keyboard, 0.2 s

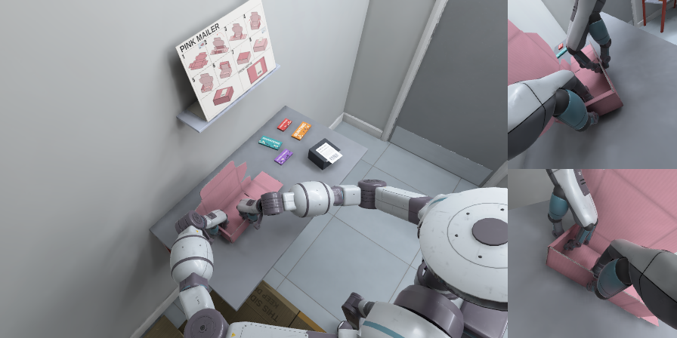R -91 1312 672, 0 100 -2, -79 1 61, 0, tips 21 48 152, 28 66 155, 5 65 153. L -223 1324 625, -2 100 -3, -57 -3 -82, 4, tips 23 -48 151, 30 -71 153, 6 -74 153. Base. Camera 2212, -4 81 59, 100 5 0

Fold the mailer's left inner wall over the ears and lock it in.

L> x4 B -41 0 0.0
